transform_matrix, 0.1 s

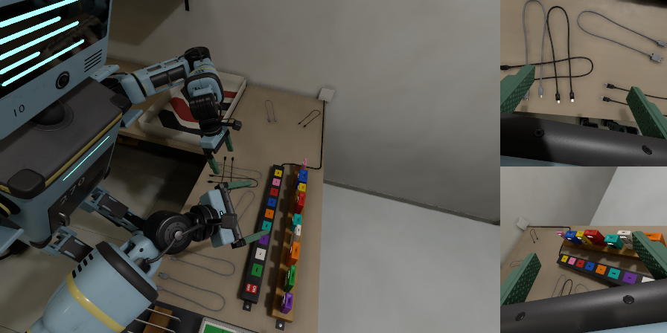R 624 -26 295, 65 67 -36, 54 -74 -40, 110. L 470 221 170, 31 -2 -95, -11 -99 -1, 110. Base. Camera 641 -330 767, -9 67 -73, 97 23 9
right matrix: 0.533 0.541 0.650 0.624 -0.067 -0.739 0.670 -0.026 0.843 -0.401 -0.358 0.295; gripper: 0.110
left matrix: 0.946 -0.105 0.305 0.470 -0.104 -0.994 -0.021 0.221 0.306 -0.012 -0.952 0.170; gripper: 0.110
base: 0.000 0.000 0.000

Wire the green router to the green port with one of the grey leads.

right matrix: 0.730 0.352 0.586 0.605 -0.046 -0.830 0.556 -0.052 0.682 -0.433 -0.590 0.232
left matrix: 0.946 -0.105 0.306 0.470 -0.104 -0.994 -0.020 0.221 0.306 -0.012 -0.952 0.170
